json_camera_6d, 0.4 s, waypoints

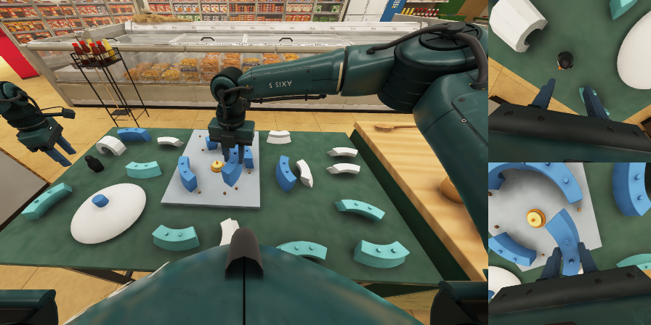R -31 -13 486, 0 70 72, 98 13 -13, 33. L -597 -19 552, 0 70 72, 42 65 -64, 54. Base. Head 0 46. Camera 481, 0 -70 -72
{"right": {"position": [-0.031, -0.013, 0.486], "rotation": [0.184, -0.704, 0.686, 0.983, 0.129, -0.131], "gripper": 0.033}, "left": {"position": [-0.597, -0.019, 0.552], "rotation": [0.909, -0.301, 0.289, 0.417, 0.650, -0.635], "gripper": 0.054}, "base": [0.000, 0.000, 0.000], "head": [0.000, 0.799]}

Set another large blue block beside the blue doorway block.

{"right": {"position": [-0.031, -0.013, 0.486], "rotation": [0.183, -0.704, 0.686, 0.983, 0.128, -0.132], "gripper": 0.000}, "left": {"position": [-0.597, -0.019, 0.552], "rotation": [0.909, -0.301, 0.289, 0.417, 0.651, -0.634], "gripper": 0.054}, "base": [0.006, 0.065, -0.164], "head": [0.001, 0.799]}
